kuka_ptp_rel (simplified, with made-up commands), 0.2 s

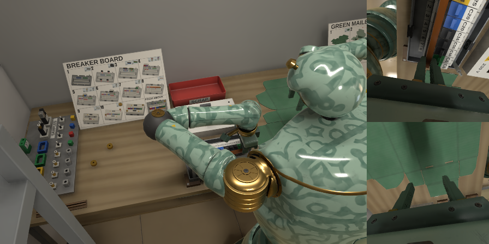R joints 106 65 -96 136 -123 106 -34, 361 -251 953, 0 0 -100, -95 33 0, 64. L joints 95 21 -100 132 104 -96 33, 312 30 890, 4 -10 -99, 95 -30 7, 11. Torso joints 281. Base. Camera -158 508 1761, 60 -30 -74, -49 -87 -5

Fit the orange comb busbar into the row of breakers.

R: PTP_REL {A1 0.01, A2 -0.08, A3 0.00, A4 -0.03, A5 0.00, A6 0.02, A7 0.04}
L: PTP_REL {A1 -0.58, A2 0.06, A3 -0.33, A4 -0.26, A5 -0.78, A6 0.15, A7 -0.28}
L: GRIP(0.1)
